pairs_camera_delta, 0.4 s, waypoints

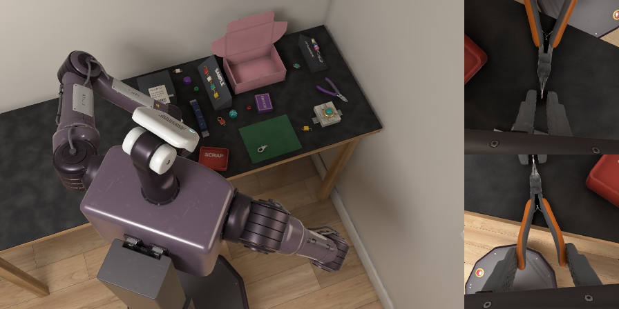R -113 144 1618, -32 3 95, 80 -53 28, 56. L -194 44 1655, -2 45 89, -80 53 -28, 12. Base. Camera 1521, 2 -45 -90

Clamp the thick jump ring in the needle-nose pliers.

R: position x=+0 y=+0 z=+0 grip=-10 | L: position x=+1 y=+0 z=+0 rotation rx=+0.0 ry=-0.2 rz=-0.4 grip=-12
